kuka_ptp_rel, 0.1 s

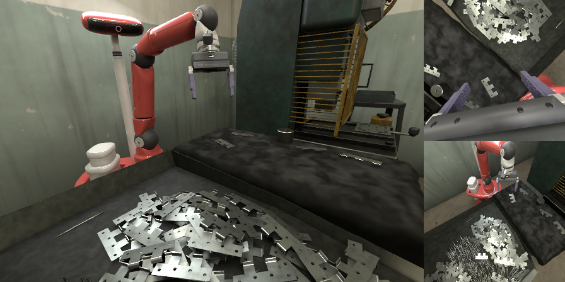R joints 26 2 -16 80 -9 85 -140, 364 -315 784, 5 -26 -96, -99 -14 -1, 110. Torso joints 103. Camera 301 -938 854, 8 94 -34, 99 -10 -3

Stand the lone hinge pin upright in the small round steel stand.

PTP_REL {A1 0.04, A2 0.05, A3 -0.03, A4 -0.14, A5 0.02, A6 0.09, A7 -0.11}
GRIP(107.1)
